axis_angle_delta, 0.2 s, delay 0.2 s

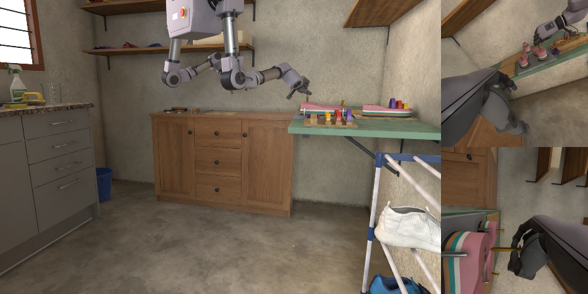R 567 -211 992, 87 -16 -46, 33 89 32, 0, tips 15 35 108, 21 53 110, 5 44 67, -12 42 59, -27 39 54. L 399 192 1004, 10 -26 -96, -80 55 -23, 74, tips 15 -2 125, 25 -91 126, 5 -91 125, -11 -40 66, -27 -38 59. Base. Camera -699 -1281 1049, 53 82 -22, 84 -55 0

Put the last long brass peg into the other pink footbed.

right position: -0.1 -0.1 -2.1; rotation: -0.02 0.91 0.41 1.0; gripper: 0.0; thumb: 0.1 0.3 -0.1; index: 0.0 -0.2 -0.1; middle: 0.0 0.0 0.0; ring: 0.0 0.0 0.0; little: 0.0 0.0 0.0
left position: 0.0 0.0 0.0; rotation: 0.10 -0.37 0.92 0.1; gripper: 7.4; thumb: 0.0 0.1 0.0; index: 0.0 0.0 0.0; middle: 0.0 0.0 0.0; ring: 0.0 0.0 0.0; little: 0.0 0.0 0.0
base: 0.0 0.0 0.0
